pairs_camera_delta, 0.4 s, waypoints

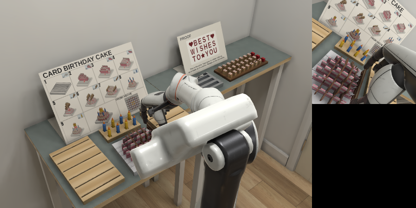R -8 91 1285, 0 78 62, -56 -52 65, 64, tips 21 8 177, 22 124 178, 9 64 89, -14 61 80, -31 59 72. Base. Camera 973, 0 -78 -62

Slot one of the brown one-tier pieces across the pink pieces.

position x=-2 y=+7 z=+5 grip=-15 thumb thumb_x=+0 thumb_y=+9 thumb_z=+0 index index_x=+1 index_y=-9 index_z=+0 middle middle_x=+0 middle_y=-1 middle_z=+1 ring ring_x=+0 ring_y=+0 ring_z=+0 little little_x=+1 little_y=+0 little_z=+0 | base forward=+0 left=+0 turn_left=+0.0
